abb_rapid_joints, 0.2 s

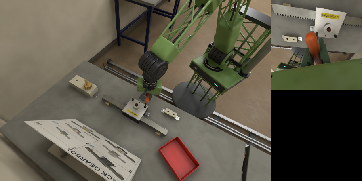R joints -5 29 102 0 48 138, 811 72 130, 1 1 -100, 74 -68 0, 17. Torso joints 537. Base. Camera 1104 368 763, -35 -48 -81, -84 55 4
MoveAbsJ [-5.3,29.5,102.5,0.4,47.7,137.7], vmax, fine, tool0;
g_MoveTo 16.8;
Set_torso [537.4];
Set_base [0.0,0.0,0.0];

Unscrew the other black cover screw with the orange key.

MoveAbsJ [-5.4,29.7,102.7,0.4,47.3,137.7], vmax, fine, tool0;
g_MoveTo 0.0;
Set_base [0.0,-0.1,0.0];
